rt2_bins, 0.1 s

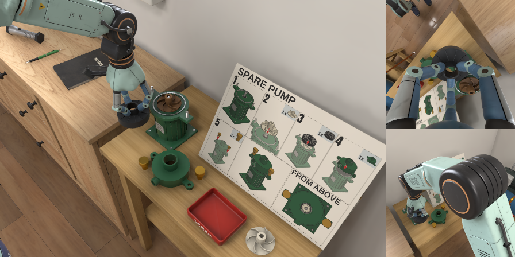R 482 142 962, 0 0 -100, 88 47 0, 27, tips 0 -21 146, 19 11 146, -18 11 146. Camera 274 -511 1625, 34 56 -75, 84 -54 -2

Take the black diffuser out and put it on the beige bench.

0 121 128 108 128 128 128 234 128 128 128 128 128 128 128 128 128
